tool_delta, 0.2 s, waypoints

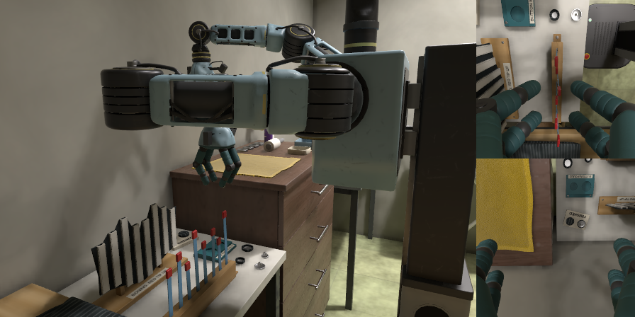R -115 56 1125, 0 100 0, -46 0 -89, 112, tips 19 -66 131, 19 66 131, -19 66 131, -19 -66 131. L -54 223 816, 0 100 0, 89 0 -46, 29, tips 19 22 131, 19 -23 131, -19 -23 131, -19 22 131. Base. Camera 449, 0 21 98, 100 2 0

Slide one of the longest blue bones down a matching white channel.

R501500501 L500500530500500499501i500500500m500500500r500500500 B500500500
